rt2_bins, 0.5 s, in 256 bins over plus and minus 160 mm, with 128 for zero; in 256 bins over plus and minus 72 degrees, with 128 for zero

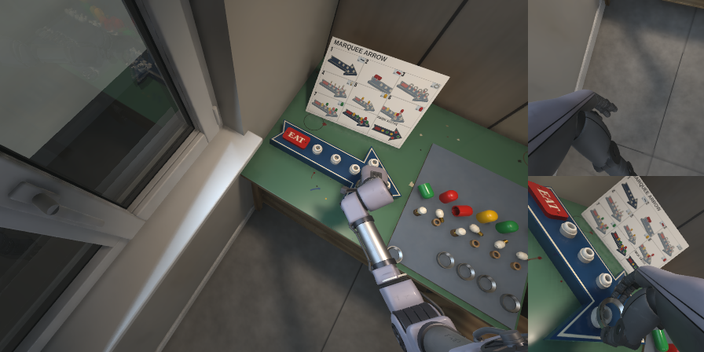R 401 -434 890, -10 -16 -98, 84 -55 0, 48, tips 15 15 124, 23 77 125, 5 78 125, -12 42 56, -28 39 51. L -168 256 660, -79 -9 -61, -61 -3 79, 96, tips 15 12 123, 26 -105 124, 5 -106 125, -16 -106 122, -40 -102 103. Base. Camera 214 -15 1733, 35 -10 -93, -27 -96 0

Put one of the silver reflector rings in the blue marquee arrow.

0 129 129 120 127 129 128 167 128 128 128 128 128 128 128 128 128 128 128 128 128 128 128 128 128 128 128 128 128 0 128 128 128 128 128 128 128 128 128 128 128 128 128 128 128 128 128 128
